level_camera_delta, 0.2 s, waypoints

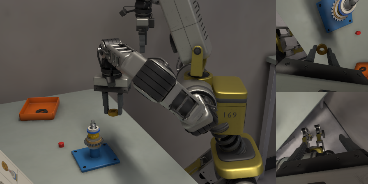R 19 377 1435, 0 100 0, 8 0 100, 110. L -85 496 1063, 0 100 0, -98 0 20, 35. Base. Camera 607, 0 38 93, 100 1 0

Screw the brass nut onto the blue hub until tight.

R500500500 L453456400500500500490 B500500500
